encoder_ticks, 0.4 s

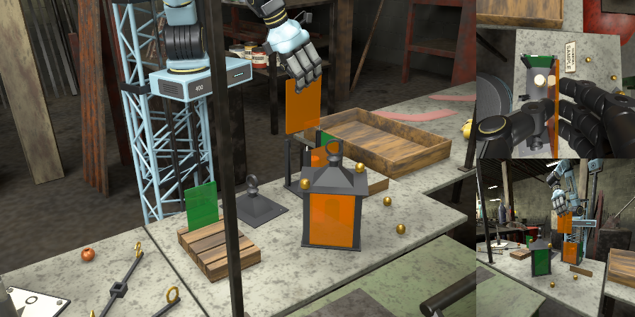R joints 49 17 36 116 19 45 -10, 631 -74 1157, 19 36 -91, 94 -32 7, 0, tips 0 -12 175, 30 10 178, 0 9 178, -30 9 178. Torso joints 567. Base. Camera 1318 -1059 1486, -63 65 -42, 74 67 -6
2606,2247,2452,3370,2264,2565,1932,0,0,-12,175,30,10,178,0,9,178,-30,9,178,567,0,0,2048

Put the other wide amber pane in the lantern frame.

2592,2171,2490,3476,2341,2502,1928,0,0,7,165,30,0,173,0,0,173,-30,-1,173,567,0,0,2048
